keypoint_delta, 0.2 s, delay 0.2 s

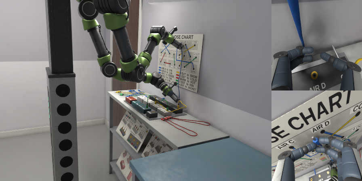R 310 47 1453, 84 47 27, 16 27 -95, 0, tips 0 -8 129, 12 13 132, -12 2 129. L 320 426 1421, 74 67 6, 8 0 -100, 16, tips 0 17 129, 12 -16 131, -12 -16 130. Base. Camera 1334, 1 24 97, 100 -3 0

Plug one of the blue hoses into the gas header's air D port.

R501495500498498504500501495t500504499i500490494m500500500 L500500500500500504501500495t500500500i500499500m500500500 B500500500
